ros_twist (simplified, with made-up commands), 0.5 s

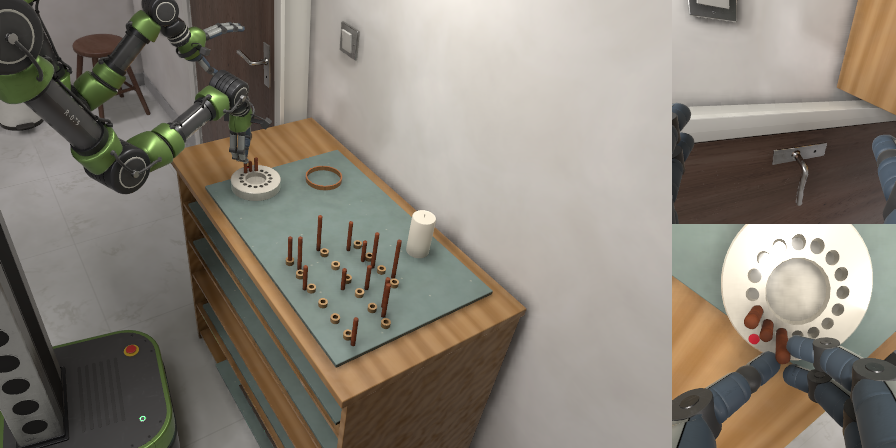R 550 116 956, 0 -4 -100, -57 -82 4, 3, tips 0 -11 146, 12 11 147, -12 6 146. L 576 327 1161, 91 19 -38, -37 -8 -93, 126, tips 0 75 145, 12 -74 147, -12 -74 147. Base. Camera 229 -1209 1825, 33 70 -63, 92 -37 6

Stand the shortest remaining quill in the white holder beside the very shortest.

right_twist: {linear: {x: 0.000, y: 0.001, z: -0.013}, angular: {x: 0.00, y: 0.00, z: 0.00}}
right_gripper: {position: 0.000}
right_thumb: {thumb_x: 0.000, thumb_y: 0.000, thumb_z: 0.000}
right_index: {index_x: 0.000, index_y: 0.000, index_z: 0.000}
right_middle: {middle_x: 0.000, middle_y: 0.000, middle_z: 0.000}
left_twist: {linear: {x: 0.000, y: 0.000, z: 0.000}, angular: {x: 0.00, y: 0.00, z: 0.00}}
left_gripper: {position: 0.126}
left_thumb: {thumb_x: 0.000, thumb_y: 0.000, thumb_z: 0.000}
left_index: {index_x: 0.000, index_y: 0.000, index_z: 0.000}
left_middle: {middle_x: 0.000, middle_y: 0.000, middle_z: 0.000}
cmd_vel: {linear: {x: 0.000, y: 0.000}, angular: {z: 0.000}}
